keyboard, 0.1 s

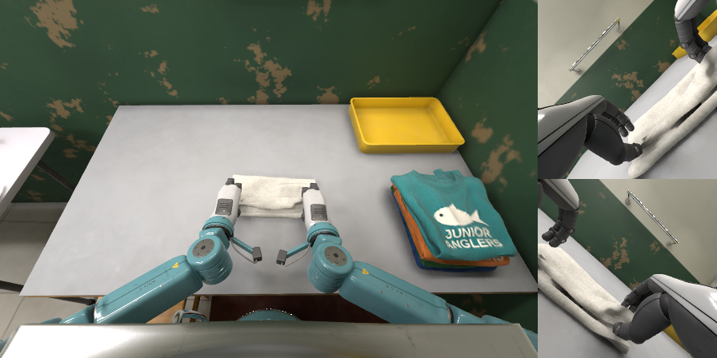R 100 558 296, 0 86 52, 4 -52 85, 24, tips 15 27 124, 21 66 126, 4 66 125. L -89 558 310, -1 85 52, -5 52 -85, 24, tips 15 -27 124, 21 -66 125, 4 -66 125. Base. Head 0 56. Camera 593, 0 83 56, 100 0 0

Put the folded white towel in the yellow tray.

R> s1 x1 L> s1 x1
